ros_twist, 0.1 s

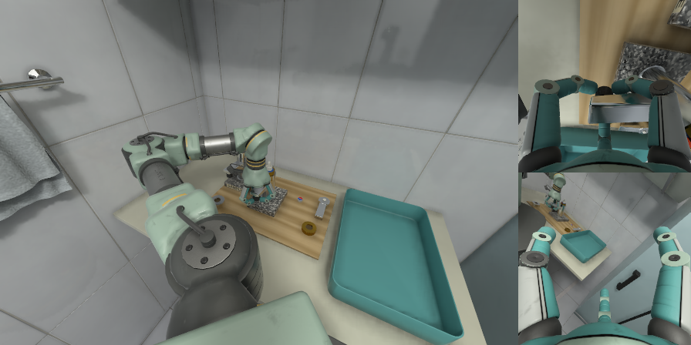R 301 -285 405, 34 94 -7, 94 -33 7, 142, tips 0 -82 147, 71 41 147, -71 41 147. L 188 569 100, 0 0 -100, 9 100 0, 23, tips 0 19 132, 17 -10 132, -17 -10 132. Base. Head 72 35. Camera 42 92 577, 25 77 -58, 95 -31 1

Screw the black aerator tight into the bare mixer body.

right_twist: {linear: {x: -0.003, y: -0.003, z: 0.000}, angular: {x: 0.00, y: 0.00, z: 0.00}}
right_gripper: {position: 0.142}
right_thumb: {thumb_x: 0.000, thumb_y: 0.000, thumb_z: 0.000}
right_index: {index_x: 0.000, index_y: 0.000, index_z: 0.000}
right_middle: {middle_x: 0.000, middle_y: 0.000, middle_z: 0.000}
left_twist: {linear: {x: 0.005, y: -0.004, z: -0.005}, angular: {x: 0.03, y: 0.04, z: 1.92}}
left_gripper: {position: 0.019}
left_thumb: {thumb_x: 0.000, thumb_y: -0.015, thumb_z: -0.013}
left_index: {index_x: -0.021, index_y: 0.010, index_z: -0.012}
left_middle: {middle_x: 0.025, middle_y: 0.011, middle_z: -0.020}
cmd_vel: {linear: {x: 0.000, y: 0.000}, angular: {z: 0.00}}
head: {pan: 0.00, tilt: 0.00}
